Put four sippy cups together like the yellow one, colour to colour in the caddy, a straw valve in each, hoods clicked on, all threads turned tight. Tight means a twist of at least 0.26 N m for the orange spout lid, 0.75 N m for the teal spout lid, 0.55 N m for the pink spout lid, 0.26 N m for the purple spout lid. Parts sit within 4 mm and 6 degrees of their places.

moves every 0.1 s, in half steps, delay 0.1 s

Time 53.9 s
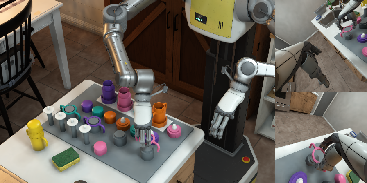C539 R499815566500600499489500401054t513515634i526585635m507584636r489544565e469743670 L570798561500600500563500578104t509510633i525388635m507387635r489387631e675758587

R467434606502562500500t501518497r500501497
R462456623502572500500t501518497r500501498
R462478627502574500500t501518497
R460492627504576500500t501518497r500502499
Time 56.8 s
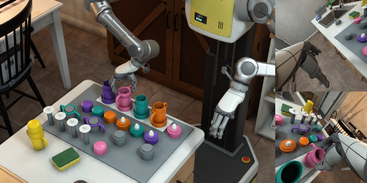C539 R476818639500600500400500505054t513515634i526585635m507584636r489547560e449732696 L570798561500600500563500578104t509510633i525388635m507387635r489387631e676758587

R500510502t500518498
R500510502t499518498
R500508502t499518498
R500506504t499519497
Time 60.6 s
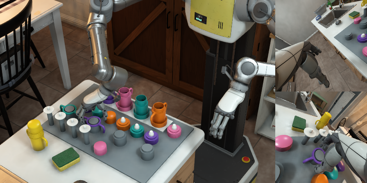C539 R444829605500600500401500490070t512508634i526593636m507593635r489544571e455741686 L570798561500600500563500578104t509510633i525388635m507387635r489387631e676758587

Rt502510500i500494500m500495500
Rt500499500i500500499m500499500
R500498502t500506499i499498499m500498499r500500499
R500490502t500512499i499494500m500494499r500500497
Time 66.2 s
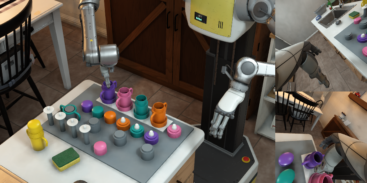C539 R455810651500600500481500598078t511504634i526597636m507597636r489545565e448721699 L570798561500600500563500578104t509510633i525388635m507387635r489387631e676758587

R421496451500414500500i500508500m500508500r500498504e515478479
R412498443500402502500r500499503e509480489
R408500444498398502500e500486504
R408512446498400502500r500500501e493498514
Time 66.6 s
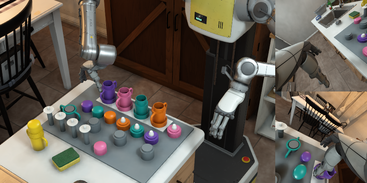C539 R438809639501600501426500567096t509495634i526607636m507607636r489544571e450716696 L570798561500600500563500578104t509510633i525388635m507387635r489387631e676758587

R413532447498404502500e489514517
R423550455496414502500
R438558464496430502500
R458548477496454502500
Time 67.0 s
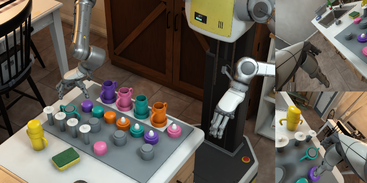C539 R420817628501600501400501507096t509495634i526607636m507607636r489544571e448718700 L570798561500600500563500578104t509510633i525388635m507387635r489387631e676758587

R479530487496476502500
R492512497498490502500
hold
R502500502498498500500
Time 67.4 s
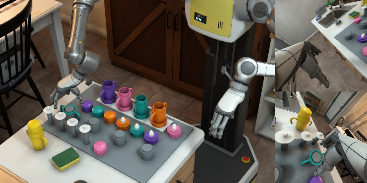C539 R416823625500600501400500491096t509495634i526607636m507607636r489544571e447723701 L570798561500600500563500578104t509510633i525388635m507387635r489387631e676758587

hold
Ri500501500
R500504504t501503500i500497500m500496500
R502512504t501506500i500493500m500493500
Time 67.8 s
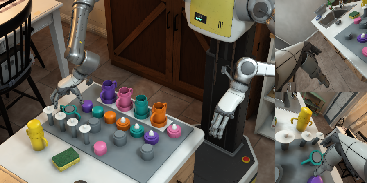C539 R416823625500600500401500490096t510495634i526607636m507607636r489544571e447723701 L570798561500600500563500578104t509510633i525388635m507387635r489387631e676758587

R502520502t501509500i500490500m500490500
R502524502t502510500i500490500m500489500
R502522502t502510500i500490500m500489500
R502516504t502510500i500490500m500489500
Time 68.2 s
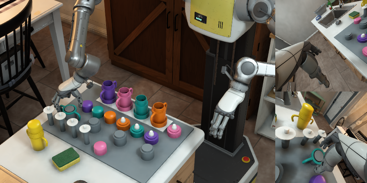C539 R416828625500600500401500490073t511506634i526595636m507595636r489544571e447726700 L570798561500600500563500578104t509510633i525388635m507387635r489387631e676758587

R500508504t502510500i500490500m500489500
Rt502510500i500490500m500495500
Rt500498500i500495500m500499500
Rt500503500i500498499m500497499
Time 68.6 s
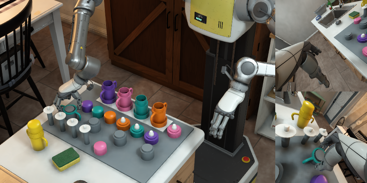C539 R416830625500600500401500490056t512513634i526585636m507586636r489544571e447728699 L570798561500600500563500578104t509510633i525388635m507387635r489387631e676758587

Rt501511499i499496499m500494498r500500497
Rt501519498i499493499m499492498
R502492502t501518497r500500497
R502482502t501519498i499490499m500490499r500500497
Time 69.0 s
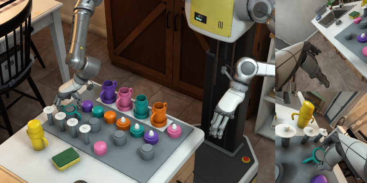C539 R416830625500600500401500490055t513514634i526585636m507584635r489544568e447728699 L570798561500600500563500578104t509510633i525388635m507387635r489387631e676758587

R500456504t501518497m500490498r500500497
R500430504t501517498r500500497
R514412503500494500500t501518498r500501497
R534408504500482500500t501518498r500501497
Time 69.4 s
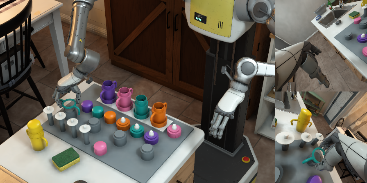C539 R416821625500600500401500490054t513514634i526585636m507584635r489544565e447722702 L570798561500600500563500578104t509510633i525388635m507387635r489387631e676758587

R566418504500462500500t501518498r500501497
R600436502500442500500t501519497
R622458502500430500500t501519497r500501498e500456536
R628478502502426498500t501519497e502470524
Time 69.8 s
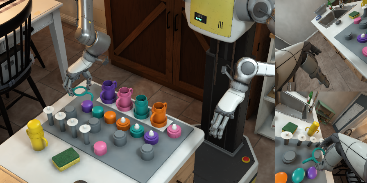C539 R433803625499600499409499458054t513514634i526584636m507584635r489545562e446709711 L570798561500600500563500578104t509510633i525388635m507387635r489387631e676758587

R630492502502426498500t501518498r499501499e501482514
R632498502500426498500t501518498e501490508
R632500502500424498500t501518498e502494500
R632500502500424498500t501519497e505492490
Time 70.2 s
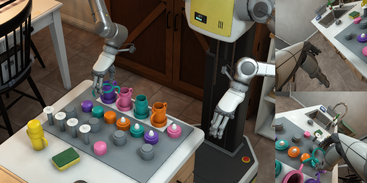C539 R461801625499600500445499416054t513514634i526584636m507584635r489546560e446703715 L570798561500600500563500578104t509510633i525388635m507387635r489387631e676758587

R626500502500428498500t501519497m500491498
R618502503500432498500t501519497
R596512502500444498500t500518498
R570526502500458498500t500518498
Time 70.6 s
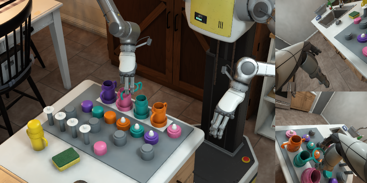C539 R487801625499600500494499400054t513514634i526584636m507584635r488546560e448701711 L570798561500600500563500578104t509510633i525388635m507387635r489387631e675758587

R542542501500476498500t500518498
R518554503500490498500t500519497
R506548504t500519497
R502530504t500519497
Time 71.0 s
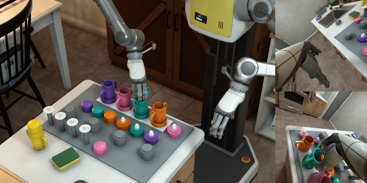C539 R494811625499600500509500400054t513514634i526584636m507584635r488546560e449707705 L570798561500600500563500578104t509510633i525388635m507387635r489387631e675758587

R502512504t500518498
Rt500518498
Rt500518498
Rt500519497
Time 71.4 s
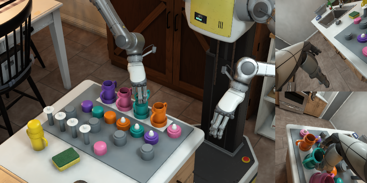C539 R495814625500600500509500400054t513514634i526584636m507584635r488546560e448711704 L570798561500600500563500578104t509510633i525388635m507387635r489387631e676758587

Rt500519497
R498502504t500519497
R498504504500502498500t500518498
R498506504t500518498
R500508504t500518497
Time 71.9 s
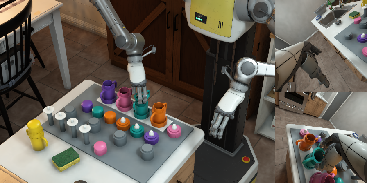C539 R495814625500600500509500400054t513514634i526584636m507584635r488546560e448711704 L570798561500600500563500578104t509510633i525388635m507387635r489387631e676758587

R500510502t500519497
R500510502t500519497
R500510504t500519498
R500510504t500518498
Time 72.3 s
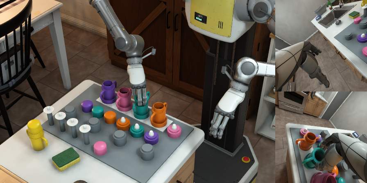C539 R494816625501600500508500400054t513514634i526584636m507584635r488546560e447713703 L570798561500600500563500578104t509510633i525388635m507387635r489387631e676758587

R500510504t500518498
R500510504t500519497
R500510502t500519497
R500510502t500519497
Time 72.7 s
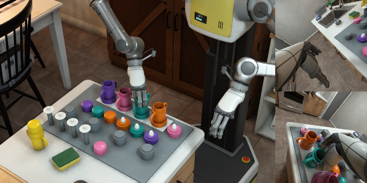C539 R494819625501600500508500400054t513514634i526584636m507584635r488546560e447716703 L570798561500600500563500578104t509510633i525388635m507387635r489387631e676758587

R500510504t500518497
R500508504t500518498
Rt500519498
Rt500519498
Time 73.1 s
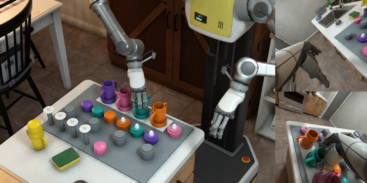C539 R494821625501600500508500400054t513514634i526584636m507584635r488546560e447718703 L570798561500600500563500578104t509510633i525388635m507387635r489387631e676758587

Rt500519497
Rt500519497
Rt500510499i499495499m500495499
Rt500501500i500499500m500499500
R500498504t500499500i500501500m500501500
hold
R500492504t500499500i500501500m500501500
R500482502i500501500m500501500
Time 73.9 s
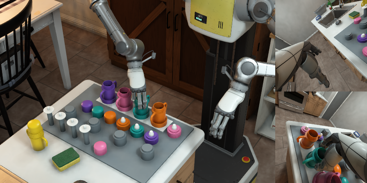C539 R494821625501600500508500400058t512512634i526586636m507585635r488546560e447718703 L570798561500600500563500578104t509510633i525388635m507387635r489387631e676758587

R500466502t499496500i500505500m500505500
R500450502t499494500i500508500m500509500r500498505e510450503
R490448495500508500500t499493500i500509500m500510500r501497507
R469462482500520500500t499497500r501498508
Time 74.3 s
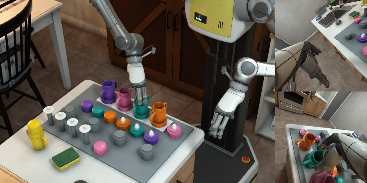C539 R494813624501600499508499400069t511507634i526592636m507592636r489545563e448712704 L570798561500600500563500578104t509510633i525388635m507387635r489387631e676758587

R443480461500534500500r500499506
R418492443500548500500r500500504
R402498432500558500500
R397500430500562500500e515518457
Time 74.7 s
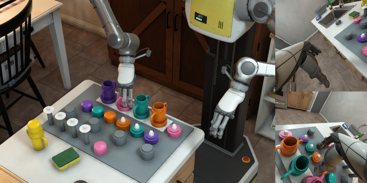C539 R480809615501600500479500402075t511505634i526596636m507597635r489543571e449709703 L570798561500600500563500578104t509510633i525388635m507387635r489387631e675758587

R397498428500564502500
R397496428498564502500
R397498430498562502500
R400500432498562502500
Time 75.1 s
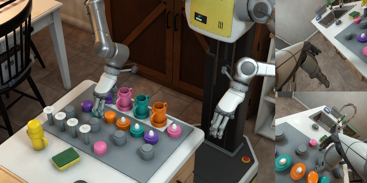C539 R458809598502600500437501423075t511505634i526596636m507597635r489543571e452714693 L570798561500600500563500578104t509510633i525388635m507387635r489387631e676758587

R410502438500556504500
R429502450498544504500
R450504467498532502500
R471504484498518502500
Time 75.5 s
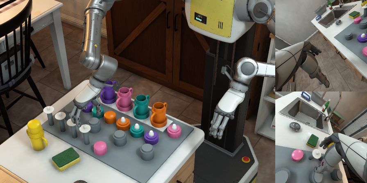C539 R440810586501600500413501451075t511505634i526596636m507597635r489543571e460722680 L570798561500600500563500578104t509510633i525388635m507387635r489387631e676758587

R486504495498508502500
hold
hold
hold
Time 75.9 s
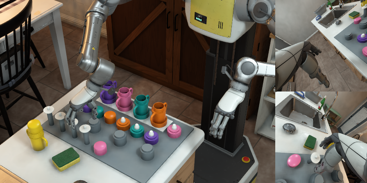C539 R437811584501600500410501456075t511505634i526596636m507597635r489543571e462726677 L570798561500600500563500578104t509510633i525388635m507387635r489387631e676758587

R500500504500500502500t501503500i500498500m500497500
R500504504t501507500i500494500m500493500
R500504504t502509500i500491500m500490500
R500504504t502511500i500490500m500489500
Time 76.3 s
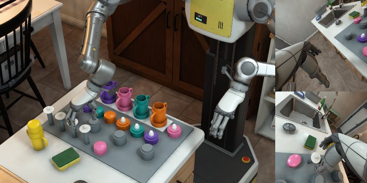C539 R438811584500600500410500456070t512508634i526594636m507594635r489543571e462726677 L570798561500600500563500578104t509510633i525388635m507387635r489387631e676758587

R500504504t502511500i500490500m500489500
R500504504t502510500i500489500m500489500
R498504504t501509501i500489500m500489500
R498504504t501509501m500495500
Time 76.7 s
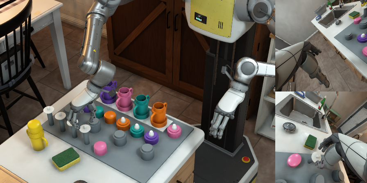C539 R438813584500600500410500456040t514523634i526579636m507578636r489543571e462726676 L570798561500600500563500578104t509510633i525388635m507387635r489387631e676758587

R500504504t501508500i500494500m500495500
R500504504t501504500i500495500m500496500
Rt500502499i499498499m500498499
Rt501507498i499496499m500496499r500500499
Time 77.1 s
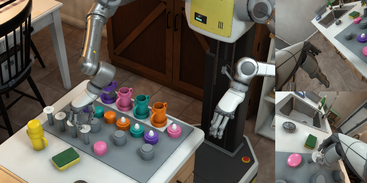C539 R437814584500600500410500456025t515530635i526571636m507571636r489543571e462727676 L570798561500600500563500578104t509510633i525388635m507387635r489387631e676758587

Rt500501500i500499500m500499500r500500501
hold
Rr500500501
hold
R500500502t501503500i500496500m500497500
R500504502t501505500i500495500m500495500
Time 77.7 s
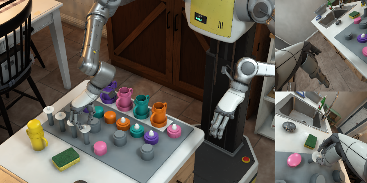C539 R437814584500600500410500456022t515532634i526569636m507569635r489543572e462727676 L570798561500600500563500578104t509510633i525388635m507387635r489387631e676758587

R500508504t501505500i500494500m500495500
R500508504t501505500i500494500m500495500
R500506504t501504500i500494500m500495500
R502504504t501504500i500494500m500495500
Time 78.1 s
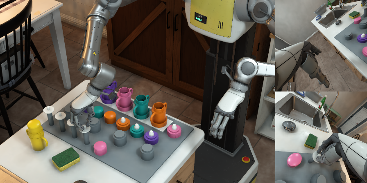C539 R437816584500600500410500456009t516538634i526562636m507563635r489543572e463729676 L570798561500600500563500578104t509510633i525388635m507387635r489387631e676758587

R502502504t501504500i500494500m500495500
Rt500499500i499498500m500495500
Rt500505498i499497498m500498498r500500499
Rt501511496i498495497m500497497r500500497
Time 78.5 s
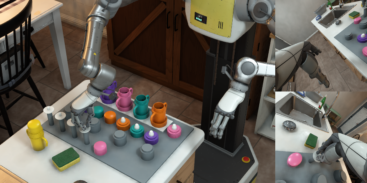C539 R437816584500600500410500456004t516538635i526557636m507558636r489543572e463729676 L570798561500600500563500578104t509510633i525388635m507387635r489387631e676758587

R500494504t502517494i498494497m500496497
R500484504t501515495m499494497r500500497
R500464504t501513496r500500497
R500436504t501512496i499493497r500500497
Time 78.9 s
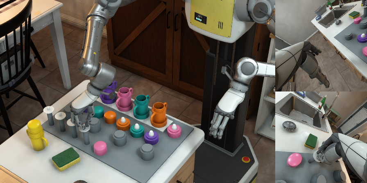C539 R437815584500600500410500456001t517542634i525558635m506559635r489543568e463728676 L570798561500600500563500578104t509510633i525388635m507387635r489387631e676758587

R498414504t500510497i499493498m500495498r500500497
R500406504t500509497i499494498m500496498r500501497
R508414507t500508497i499495498r500501497
R523428513t500508497r500501497
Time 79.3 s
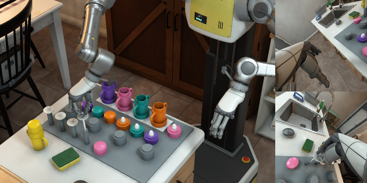C539 R438797584500600499410499456000t517542634i526557635m506559635r489544564e461719679 L570798561500600500563500578104t509510633i525388635m507387635r489387631e676758587

R550450523t500509497r500501497
R584470533t500511497m500495498
R607484543t500512496i498495498r500501499e512454503
R617494547t500512496m500494497r500502499e518458497
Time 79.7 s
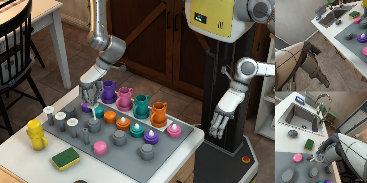C539 R451788589499600499410499456000t517542634i526557635m506559635r489545561e461708682 L570798561500600500563500578104t509510633i525388635m507387635r489387631e676758587

R621498548t500512496i498494498m500493497e521466491
R621500548t500512496e525474484
R621502548t500512496e531476478
R623502548t500512496
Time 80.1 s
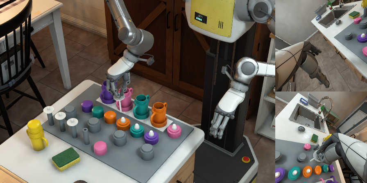C539 R477787598499600499410499456000t517542634i526557635m507559635r489547560e466699682 L570798561500600500563500578104t509510633i525388635m507387635r489387631e676758587

R621500548t499512496
R617500547t499512496
R605504541t499512496
R584510533t499512496
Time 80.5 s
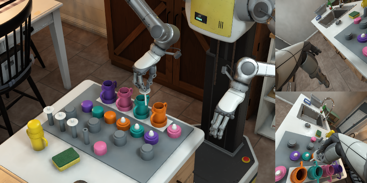C539 R502787608499600499410499456000t517542634i526557635m507559635r489547560e474693676 L570798561500600500563500578104t509510633i525388635m507387635r489387631e675758587

R558514524t499512496
R531514516t499512496
R513510509t499512496
R504504506t499512496
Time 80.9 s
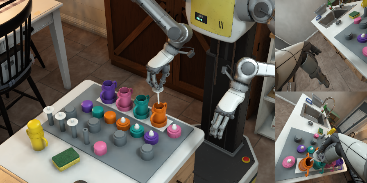C539 R512790612499600499410499457000t517542634i526557635m507559635r489547560e480694671 L570798561500600500563500578104t509510633i525388635m507387635r489387631e675758587

Rt499512496
Rt499512496
Rt499512496
R500500502t499512496
R500502502t499512496
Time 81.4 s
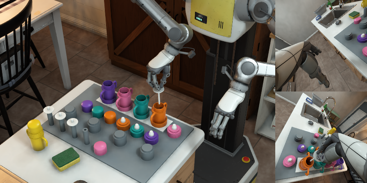C539 R513791612500600500410500456000t517542634i526557635m507559635r489547560e480694670 L570798561500600500563500578104t509510633i525388635m507387635r489387631e675758587

R500508504t498512496
R500514504t498512496
R500528504t498512496
R500546502t498512496
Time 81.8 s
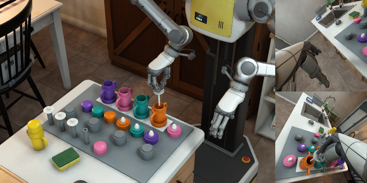C539 R513793612500600500410500456000t517542634i526557635m507559635r489547560e480695670 L570798561500600500563500578104t509510633i525388635m507387635r489387631e675758587

R498560502t498512496
R498564504500500500500t498512495
R500558504t498512495e509538479
R500546504t498511496
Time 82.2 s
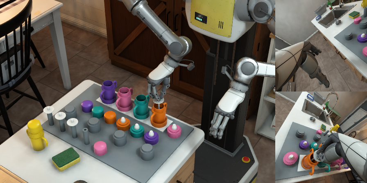C539 R513806612500600500410500456000t517542634i526557635m507559635r489547560e481704666 L570798561500600500563500578104t509510633i525388635m507387635r489387631e675758587

R500530504t498511496
R500516504t498511496
Rt498512496
Rt498512496
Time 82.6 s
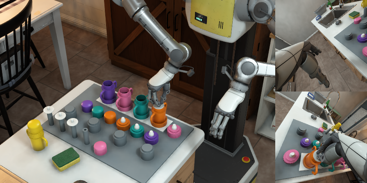C539 R513813612500600500410500456000t517542634i526557635m507559635r489547560e482708663 L570798561500600500563500578104t509510633i525388635m507387635r489387631e675758587

Rt498512496i498495498
Rt498512495
Rt497512495
Rt499506498i500497499m500496498
Rt500500501i501500500m500500501
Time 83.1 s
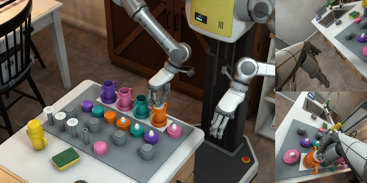C539 R513812612500600500410500456000t517542634i525557635m507559635r489547560e482708663 L570798561500600500563500578104t509510633i525388635m507387635r489387631e675758587

Ri500501500m500501500
Rt500500499m500501500
Rt500500499i499501500m500501499
Rt500499500i500501500m500502500
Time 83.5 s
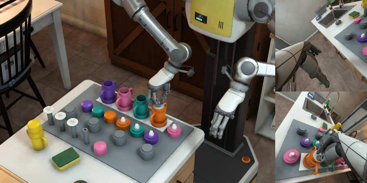C539 R513812612500600500410500456003t517540634i526558635m507560635r489547560e482708663 L570798561500600500563500578104t509510633i525388635m507387635r489387631e675758587

Rt499495500i500506500m500506500r500500501
Rt498490500i501512499m500511500r500498505
R500490504i499512500r500499505
R500478504t499495500i499507500m500505500r500499506
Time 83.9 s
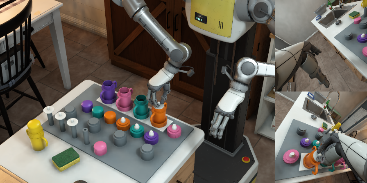C539 R513813612500600500410500456014t516536634i526564635m507566635r489546562e482708663 L570798561500600500563500578104t509510633i525388635m507387635r489387631e675758587

R490466501r500499506
R474458498
R447464493r500498504
R415480485
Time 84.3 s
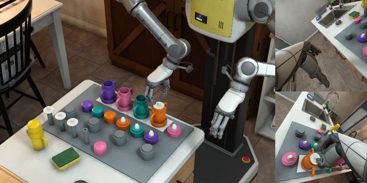C539 R511806611500600500410500456025t515530634i525571635m507571635r489545569e480704666 L570798561499600500563500578104t509510633i525388635m507387635r489387631e675758587

R391494481
R380498479
R376498478
R378498478
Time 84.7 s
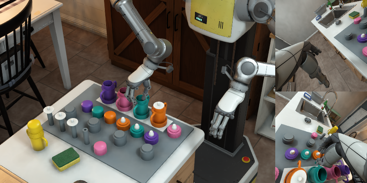C539 R489804607500600501410500456025t515530634i525571635m507571635r489543571e469704675 L570798561500600500563500578104t509510633i525388635m507387635r489387631e675758587

R378498480
R378498480
R378498478
R378498478
